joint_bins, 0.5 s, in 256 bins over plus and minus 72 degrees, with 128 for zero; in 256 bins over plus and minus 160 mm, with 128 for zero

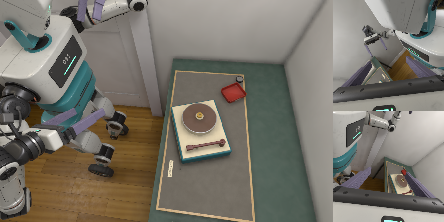R joints 29 58 25 126 -55 93 -40, 326 -211 409, 25 85 -46, 92 -7 38, 128. L joints 96 25 -19 102 -56 105 -28, 280 60 561, -9 -78 -62, -79 44 -44, 128. Torso joints 368. Base. Camera 684 -465 963, -16 48 -86, 97 22 -6

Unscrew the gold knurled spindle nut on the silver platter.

128 128 128 128 128 128 128 255 128 128 128 128 128 128 128 255 128 132 128 121
